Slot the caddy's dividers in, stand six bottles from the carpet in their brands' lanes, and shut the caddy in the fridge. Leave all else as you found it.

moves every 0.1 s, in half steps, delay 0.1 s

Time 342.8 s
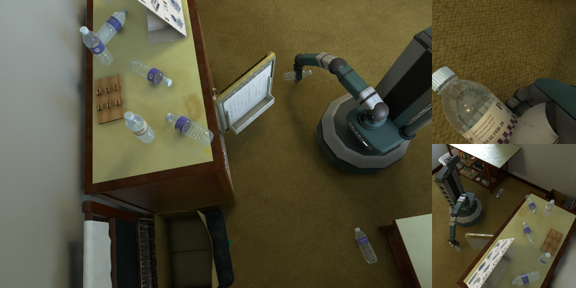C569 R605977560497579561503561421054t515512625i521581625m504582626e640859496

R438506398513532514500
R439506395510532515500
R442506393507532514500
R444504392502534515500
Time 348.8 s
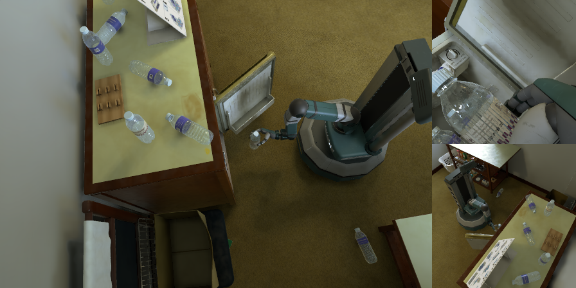C569 R517920411421496438438500579054t515512624i521580625m504581626e574837421

R483494496
R465488492500498500500
R438480486
R413476481500496500500
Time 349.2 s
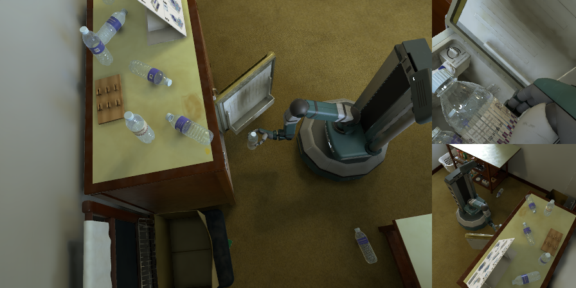C569 R510918410422496437437500578054t515512624i521580625m504581626e574835420

R394472475500496500500
R384470475500496500500
R384472475500496500500
R390476474500496498500
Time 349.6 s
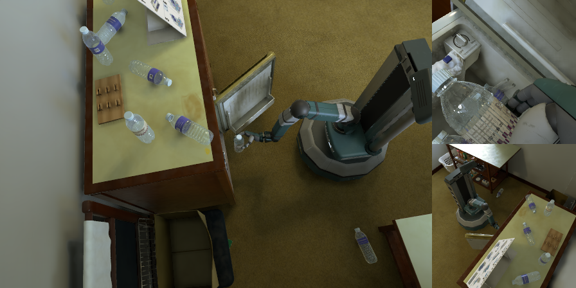C569 R485913403424495435435500576054t515512624i521580625m504581626e574836418

R404482476
R419490478502498500500
R433496480502498500500
R443500481500498500500
